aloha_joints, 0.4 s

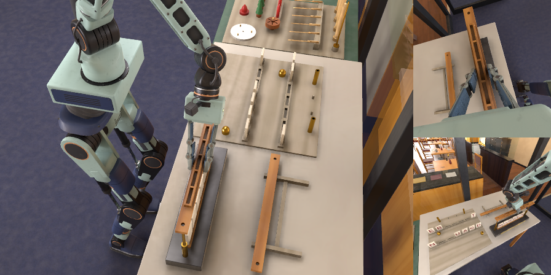R joints 38 19 21 124 -60 44 -63, 398 -275 207, 1 -53 -85, -100 -2 0, 29. Torso joints 414. Base. Camera 565 -934 1145, -14 62 -77, 98 22 0
[0.661, 0.336, 0.367, 2.163, -1.042, 0.759, -1.099, 0.21, 0.414, 0.000, 0.000, 0.000]

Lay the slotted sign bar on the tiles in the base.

[0.654, 0.352, 0.358, 2.166, -1.063, 0.751, -1.074, 0.00, 0.414, 0.000, 0.000, 0.000]
